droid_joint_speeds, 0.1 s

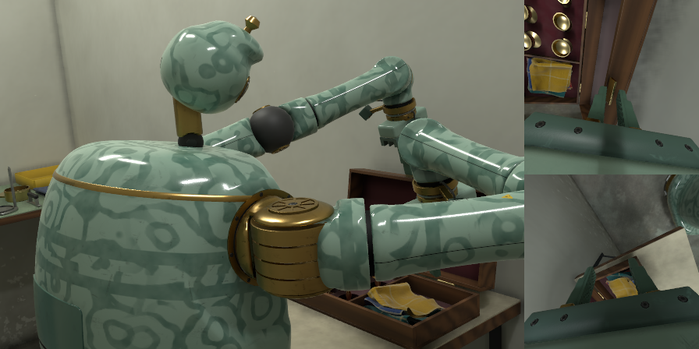R joints 103 45 -80 122 124 -119 46, 468 -173 198, 23 -1 -97, -92 33 -22, 55. L joints 111 -5 -64 18 101 -114 -32, 713 110 280, 26 0 -96, 96 0 26, 18. Torso joints 261. Base. Camera -365 -807 586, 58 79 -21, 80 -60 -8

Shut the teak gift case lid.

[-0.01, 0.02, 0.01, 0.01, 0.00, 0.00, -0.01, 0.50, 0.07, -0.23, -0.03, -0.49, -0.11, 0.21, -0.32, 0.87, 0.000, 0.000, 0.000, 0.00]
